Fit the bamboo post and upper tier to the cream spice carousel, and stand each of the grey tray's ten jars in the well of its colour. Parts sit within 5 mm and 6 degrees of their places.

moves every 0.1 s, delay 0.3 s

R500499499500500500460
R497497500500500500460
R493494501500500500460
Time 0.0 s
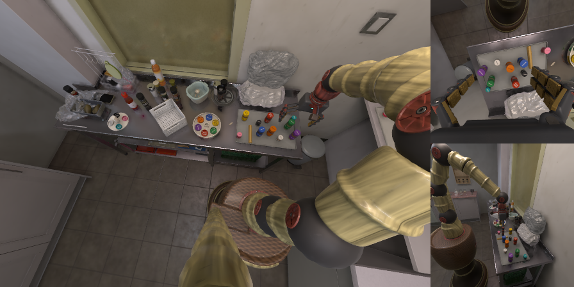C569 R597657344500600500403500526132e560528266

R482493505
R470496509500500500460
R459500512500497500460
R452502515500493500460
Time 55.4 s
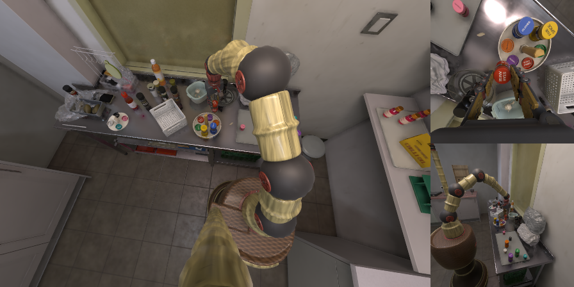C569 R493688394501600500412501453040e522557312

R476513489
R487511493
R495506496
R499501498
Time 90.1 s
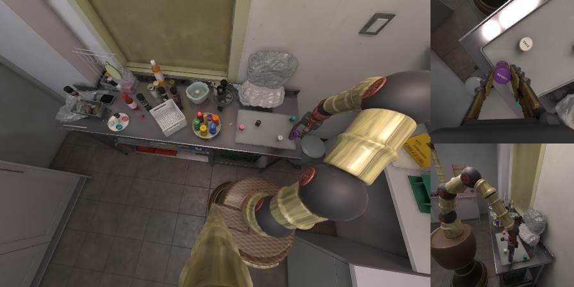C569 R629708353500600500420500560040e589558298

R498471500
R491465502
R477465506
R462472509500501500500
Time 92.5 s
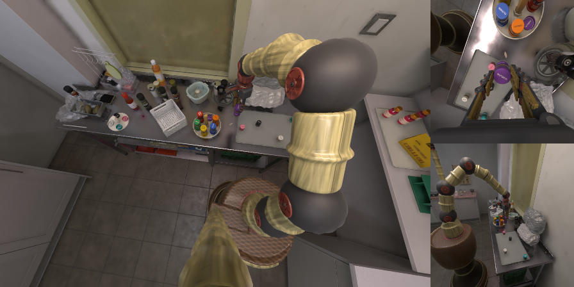C569 R528673379501600500459501591040e541542294

R448498514500508501500
R450504513501507501500
R454513511501506501500
R464524508501504501500
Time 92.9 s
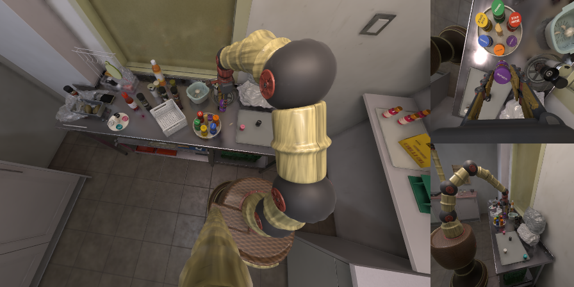C569 R506671385501600499472501596040e532545298

R480535505501502501500
R493541501
R500541499500501501500
R502534498
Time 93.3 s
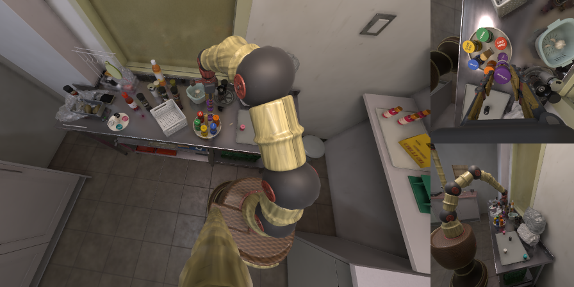C569 R488679389501600500479501598040e522552305

R502522498
R501510499
R501503498
hold
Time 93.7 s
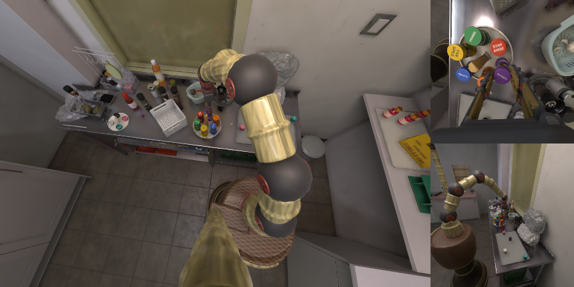C569 R487696389500600499480501598040e519561312

hold
hold
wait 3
R502497498
hold
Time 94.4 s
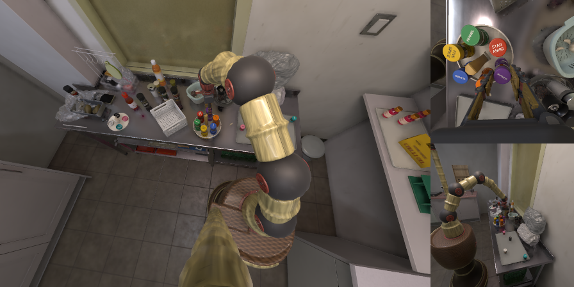C569 R487698390500600499480501598040e518563313

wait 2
R501499498
R501501497
R502502497
R502503497
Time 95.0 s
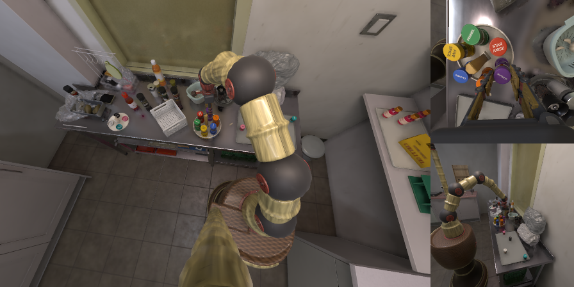C569 R487698389500600499480501598040e519563313

R501503497
R501503497
R501503498
R501503499
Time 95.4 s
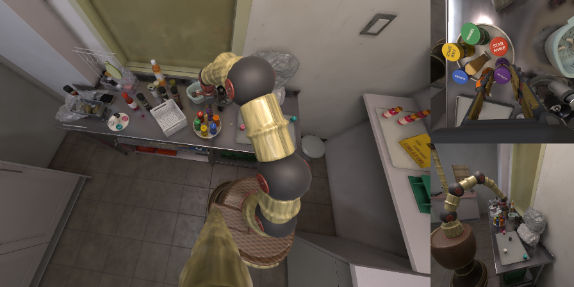C569 R488700389500600499480501598040e519563313

R501504499
R500503499
R500501499
hold
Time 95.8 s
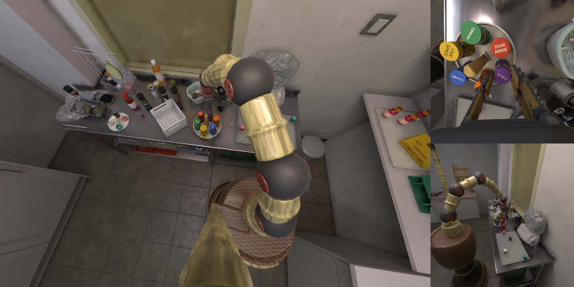C569 R488702388500600499480501598040e518564314

hold
R501499498500500500515
hold
hold
hold
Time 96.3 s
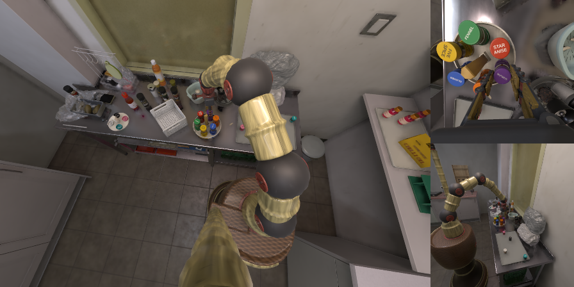C569 R488703389500600500480500598040e518565315

hold
hold
hold
hold
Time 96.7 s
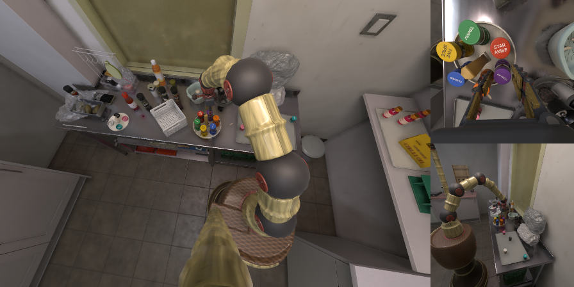C569 R488704388500600500480501598054e518565315

R501495499
R501490499
R501480499
R500468499
R499457499501498500500
